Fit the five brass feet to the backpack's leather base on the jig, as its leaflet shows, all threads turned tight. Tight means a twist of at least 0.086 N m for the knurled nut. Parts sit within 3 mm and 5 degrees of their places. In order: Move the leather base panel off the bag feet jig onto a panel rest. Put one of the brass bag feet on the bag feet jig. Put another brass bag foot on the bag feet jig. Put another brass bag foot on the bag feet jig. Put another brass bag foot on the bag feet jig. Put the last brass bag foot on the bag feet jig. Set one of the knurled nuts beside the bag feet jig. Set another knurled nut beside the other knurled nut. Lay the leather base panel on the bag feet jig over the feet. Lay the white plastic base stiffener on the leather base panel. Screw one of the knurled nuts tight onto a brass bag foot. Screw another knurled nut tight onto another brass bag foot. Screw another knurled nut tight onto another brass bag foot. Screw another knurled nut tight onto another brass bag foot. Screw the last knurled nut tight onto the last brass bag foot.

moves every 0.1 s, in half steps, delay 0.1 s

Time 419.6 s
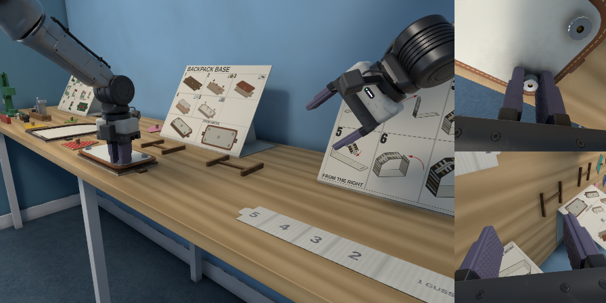C516 R543529383439565546449424539070e648472371 L432564442500600500593500464017e403463389

hold
hold
hold
L503470496503500501500
L506442490506502504500
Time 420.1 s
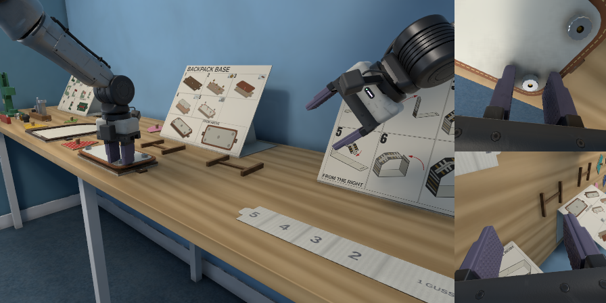C516 R543529383439565546449424539070e648472371 L432563442500600500594500465034e403463389

L511438477514502511500
L519446466523502516500
L525454459528502517500
L525460459529502519500
L526462461531502518500
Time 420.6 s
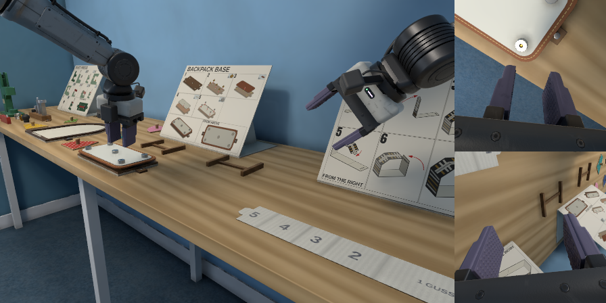C516 R543529383439565546449424539070e648472371 L436548435487597518592519464034e398454380

L526462461530500517500
L525462459530498517500
L523462460530498517500
L521468465525498515500
L515476475519496511500
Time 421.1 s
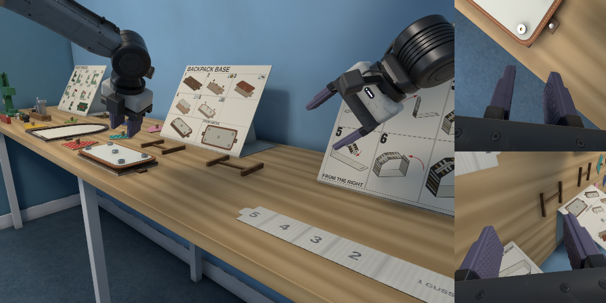C516 R543529383439565546449424539070e648472371 L443538424473586543587541473034e404452361

L507486488
hold
hold
hold
hold
hold
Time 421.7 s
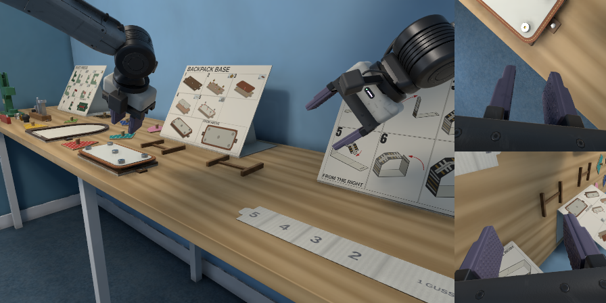C516 R543529383439565546449424539070e648472371 L445535422469582548586546477034e408451355

L500500500502500499500
hold
hold
hold
hold
hold
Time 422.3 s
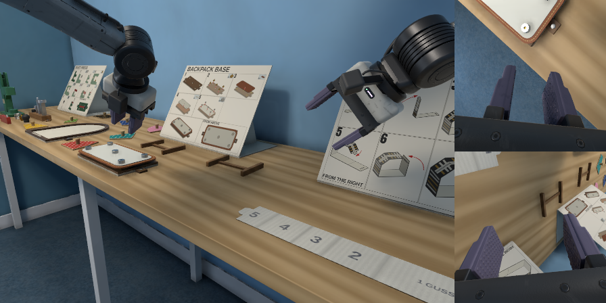C516 R543529383439565546449424539070e648472371 L445535422470582549586545477034e408451355

hold
hold
hold
hold
hold
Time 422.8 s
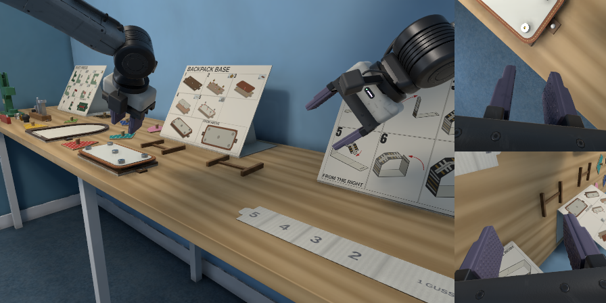C516 R543529383439565546449424539070e648472371 L445535422470582549586545477034e408451355

done
